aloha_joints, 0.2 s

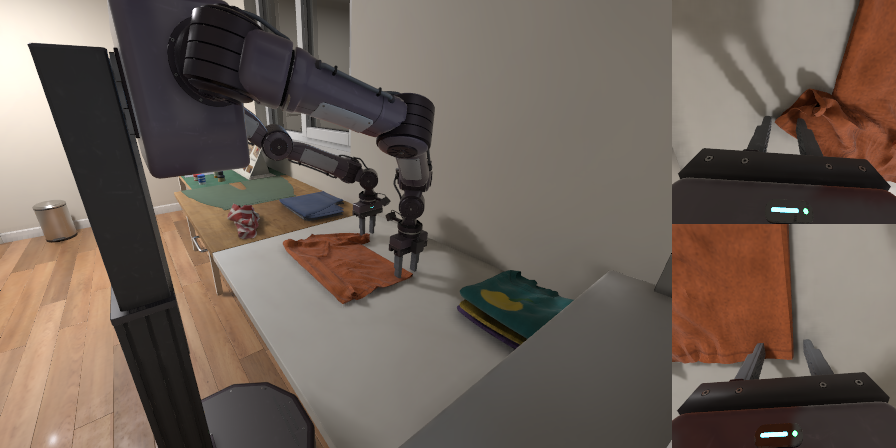R joints 71 19 -110 56 -58 -1 40, 546 -161 821, 0 0 -100, 100 0 0, 55. L joints 50 -3 -17 21 -29 -67 -50, 629 123 822, 0 0 -100, -100 0 0, 35. Torso joints 856. Base. Camera -63 -700 1305, 51 77 -39, 83 -56 -1
[0.873, -0.047, -0.294, 0.359, -0.510, -1.161, -0.865, 0.32, 1.244, 0.327, -1.924, 0.970, -1.018, -0.013, 0.697, 0.50, 0.856, 0.000, 0.000, 0.000]

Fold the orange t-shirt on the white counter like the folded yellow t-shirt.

[0.873, -0.047, -0.293, 0.359, -0.510, -1.161, -0.865, 0.32, 1.244, 0.327, -1.924, 0.968, -1.018, -0.011, 0.696, 0.46, 0.856, 0.000, 0.000, 0.000]
